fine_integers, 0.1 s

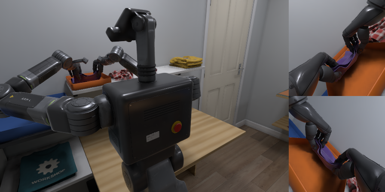R 570 29 1272, 39 18 -90, 82 37 43, 2, tips 17 37 125, 21 54 126, 5 54 125, -13 47 122, -28 50 109. L 570 138 1273, 39 -17 -91, -83 36 -43, 2, tips 17 -37 125, 21 -55 126, 4 -54 126, -12 -48 122, -27 -49 109. Base. Camera -474 283 1493, 81 -47 -35, -51 -86 -5
57002,2895,127244,15483,23984,5428,204,1664,3679,12455,2141,5404,12594,453,5362,12529,-1262,4726,12176,-2776,4988,10926,56982,13816,127266,-15612,23876,-5325,203,1675,-3745,12506,2143,-5515,12633,414,-5381,12592,-1244,-4781,12217,-2723,-4902,10942,0,0,0

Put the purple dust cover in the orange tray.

56757,2814,126775,15586,24140,5152,0,1592,4653,12131,2082,4786,12379,461,5117,12420,-1262,4766,12176,-2773,4984,10926,56724,13890,126722,-15723,24066,-4933,0,1579,-4786,12191,2091,-4788,12345,434,-5054,12445,-1222,-4685,12175,-2718,-4898,10942,5,-1,-1
